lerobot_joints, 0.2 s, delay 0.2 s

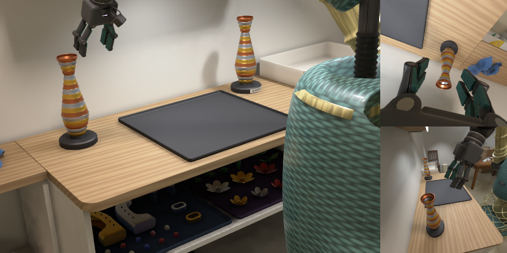R joints 151 -8 40 79 -36 -55 52, 803 180 327, 46 0 -89, 0 100 0, 73. Torso joints 496. Camera -550 919 669, 73 -57 -37, -63 -77 -5
{"j1.pos": 151.2, "j2.pos": -7.5, "j3.pos": 39.6, "j4.pos": 79.2, "j5.pos": -35.5, "j6.pos": -55.1, "j7.pos": 51.9, "grip.pos": 65, "t1.pos": 496.5}

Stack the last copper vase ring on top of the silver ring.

{"done": true}
